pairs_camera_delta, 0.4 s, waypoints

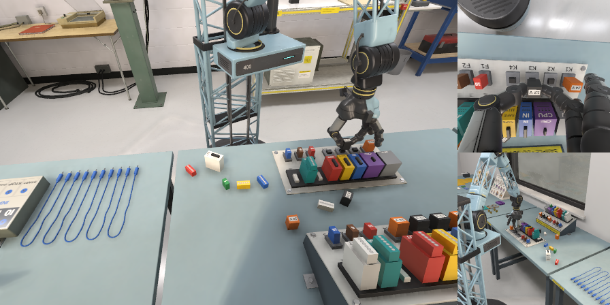R 408 -43 787, 10 72 68, 99 -13 0, 21, tips 0 -23 175, 30 104 173, 0 21 177, -30 95 176. Camera 585, -3 -73 -68

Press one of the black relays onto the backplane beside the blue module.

position x=-2 y=+1 z=+3 rotation rx=-0.7 ry=+0.4 rz=-0.5 grip=-15 thumb thumb_x=+0 thumb_y=+29 thumb_z=-14 index index_x=+0 index_y=+0 index_z=+0 middle middle_x=+0 middle_y=-45 middle_z=-25 ring ring_x=+0 ring_y=+0 ring_z=+0
